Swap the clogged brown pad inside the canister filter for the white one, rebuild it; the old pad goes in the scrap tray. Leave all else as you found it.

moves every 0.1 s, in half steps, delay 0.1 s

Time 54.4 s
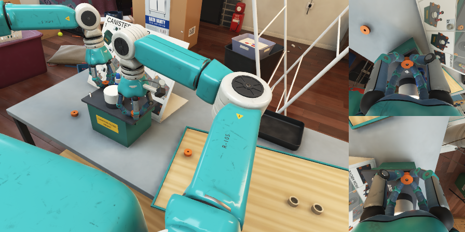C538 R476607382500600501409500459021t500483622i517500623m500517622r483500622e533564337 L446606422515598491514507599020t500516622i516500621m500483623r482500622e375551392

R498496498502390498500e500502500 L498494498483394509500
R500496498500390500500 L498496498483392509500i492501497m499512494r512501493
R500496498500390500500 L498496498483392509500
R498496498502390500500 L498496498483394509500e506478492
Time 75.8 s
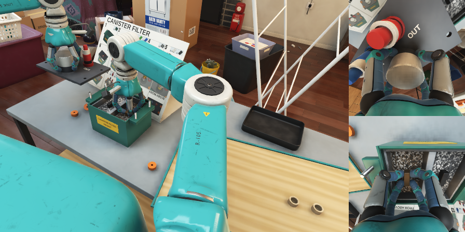C538 R470617397500600500476500597018t500484622i516500622m500516622r484500622e518567343 L416592423499600500586500449051t500531622i534500623m500466622r469500622e355549388

R500492498i487500493m500487493 Li451498463m504548465r542497473
R500480496t500508496i489500494 Li451498463m504548465r542497473
R498464496t500507497r512500494e498478498 Li451498463m504548465r542497474
R498448498e492464498 Li451498463m504548465r542497474
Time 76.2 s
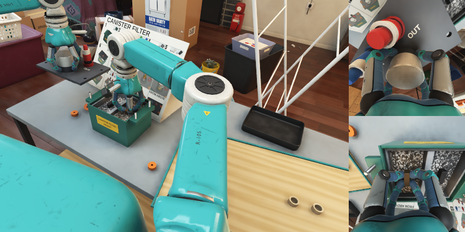C538 R470613396500600500476500597016t500485621i515500621m500515621r486500621e518565342 L417592423499600500586500449051t500531622i534500623m500466622r469500622e355549388

R502422496500498500500 Li451498463m504548465r542497474
R508394494 Lt500469484i451498463m504548465r542497474
R533404482502490498500 Li451498463m504548465r542497474
R570438464504476496500 Li451498463m504549465r542497474
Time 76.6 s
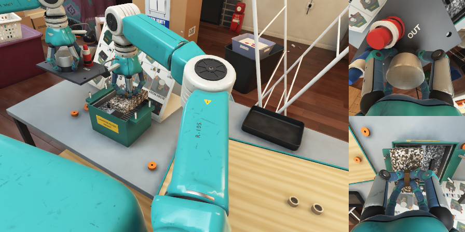C538 R473595395501600500473500596016t500485621i515500621m500515621r486500621e519555340 L416592423500600500586500449051t500531622i534500623m500466622r469500622e355549388

R599472449506466496500 Li451498463m504549465r542497474
R609492446506464494500e615500450 Li451498463m504549464r542497474
R609500444504464494500e609506442 Li451498463m504549464r542497474
R609502444502462494500e602510435 Li451498463m504548465r542497474
